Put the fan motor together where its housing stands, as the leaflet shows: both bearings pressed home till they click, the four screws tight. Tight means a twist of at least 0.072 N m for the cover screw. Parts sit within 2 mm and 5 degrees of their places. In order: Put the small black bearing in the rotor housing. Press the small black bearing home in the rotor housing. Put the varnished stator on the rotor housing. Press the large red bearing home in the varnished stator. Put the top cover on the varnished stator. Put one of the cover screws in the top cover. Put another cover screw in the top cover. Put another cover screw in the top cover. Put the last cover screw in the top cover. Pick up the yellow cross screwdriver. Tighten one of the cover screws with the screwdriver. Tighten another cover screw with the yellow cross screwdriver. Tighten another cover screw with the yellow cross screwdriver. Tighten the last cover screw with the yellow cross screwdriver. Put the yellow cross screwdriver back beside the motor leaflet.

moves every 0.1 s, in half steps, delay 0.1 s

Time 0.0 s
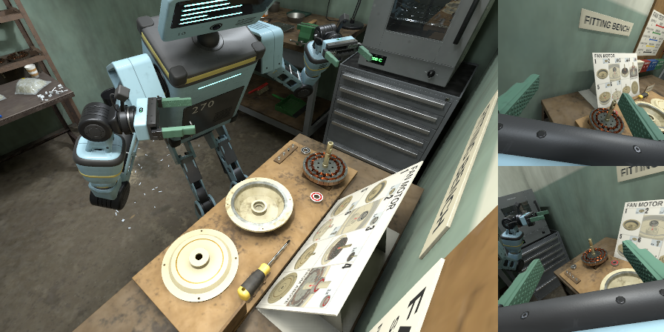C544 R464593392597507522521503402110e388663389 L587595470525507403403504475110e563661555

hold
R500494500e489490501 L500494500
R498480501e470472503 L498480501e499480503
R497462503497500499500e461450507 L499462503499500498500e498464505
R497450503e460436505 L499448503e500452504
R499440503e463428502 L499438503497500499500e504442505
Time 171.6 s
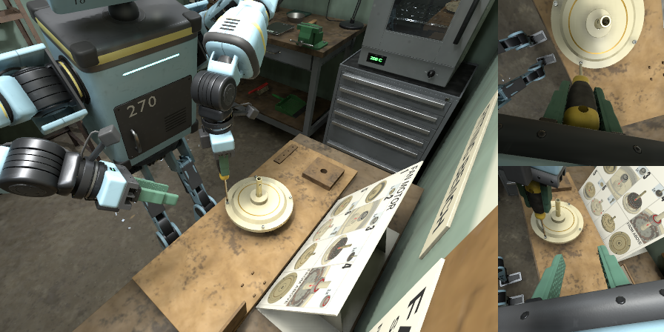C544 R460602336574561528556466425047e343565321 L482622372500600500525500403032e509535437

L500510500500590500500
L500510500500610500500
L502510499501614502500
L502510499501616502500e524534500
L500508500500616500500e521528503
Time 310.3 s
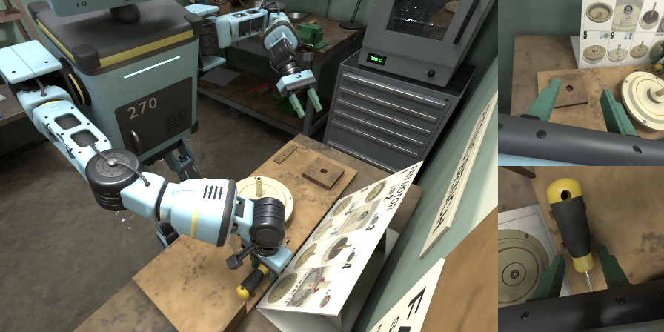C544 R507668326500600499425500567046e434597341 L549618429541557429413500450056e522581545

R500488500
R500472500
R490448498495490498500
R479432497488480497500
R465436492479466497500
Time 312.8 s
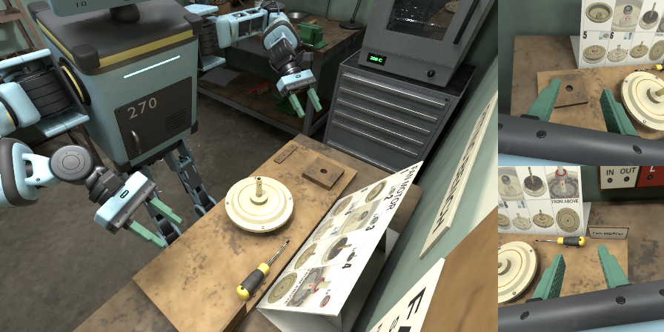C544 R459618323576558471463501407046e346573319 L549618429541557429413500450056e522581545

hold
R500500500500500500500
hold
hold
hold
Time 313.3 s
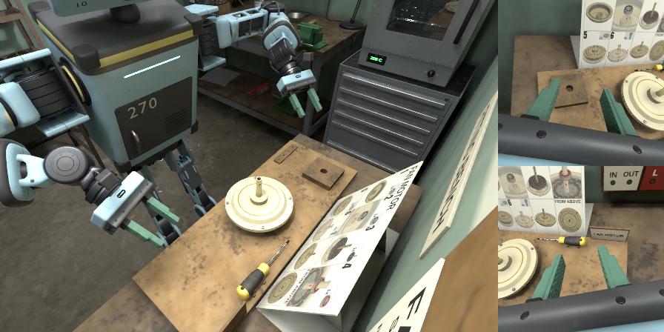C544 R459617323577557472466500406046e343574320 L549618429541557429413500450056e522581545

hold
hold
hold
hold
hold
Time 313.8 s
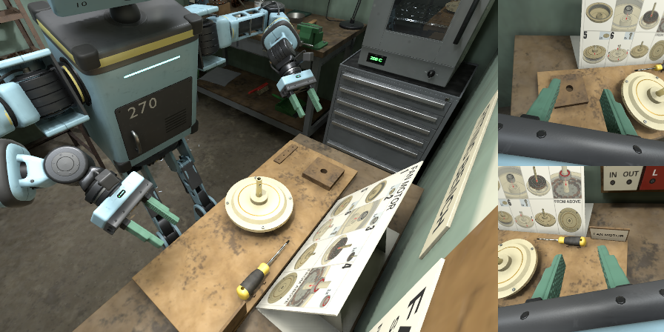C544 R459617323577557472465500406046e343574320 L549618429541557429413500450056e522581545

done
